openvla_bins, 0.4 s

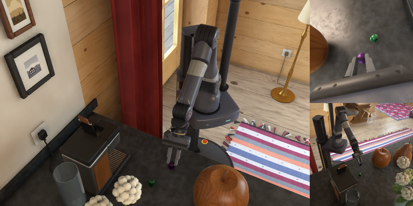R 75 253 1335, -18 97 18, -94 -22 26, 23. Camera 1177, -1 -74 -68

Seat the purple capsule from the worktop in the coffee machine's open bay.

85 74 97 127 133 134 49
